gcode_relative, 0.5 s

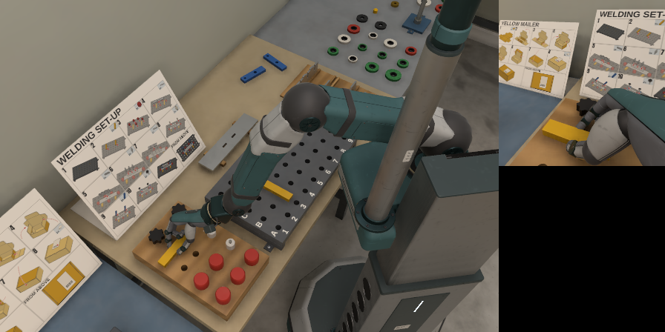R 60 642 877, -45 41 -79, 67 74 0, 9, tips 15 30 124, 15 63 125, 7 44 71. Base. Camera -562 526 2050, 59 -8 -80, -14 -99 0

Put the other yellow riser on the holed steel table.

G91 G1 X40.8 Y-27.2 Z52.0 A-0.1 B0.0 C-3.9 S0.0
M100 (middle) 0.1 0.1 -4.4
